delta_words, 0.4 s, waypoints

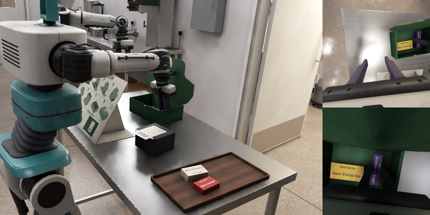R 54 548 1405, 13 98 12, 68 0 -74, 30. L -176 390 1608, 9 99 -10, 67 -14 -73, 62. Base. Camera 573, 2 34 94, 100 -7 0

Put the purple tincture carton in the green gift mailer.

R tipaway 0 open 15 L right 0 B500500500
